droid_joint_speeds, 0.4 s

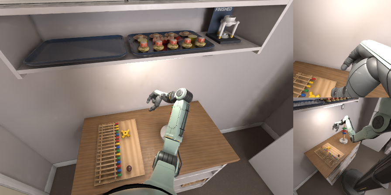R joints 32 33 86 48 -95 -4, 689 -147 325, 1 61 -79, 100 0 2, 33, tips 19 20 148, 19 92 150, 8 53 89, -13 48 80. Torso joints 822. Base. Head -11 43. Camera 111 -15 948, 72 -14 -68, -19 -98 0

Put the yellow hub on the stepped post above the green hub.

[-0.28, -0.30, -0.16, -0.02, 0.45, -0.14, 0.71, 0.000, 0.000, 0.000, 0.000, 0.000, 0.000, 0.000, 0.000, 0.000, 0.000, 0.000, 0.000, 0.000, 0.000, 0.000, 0.000, 0.00, 0.00]
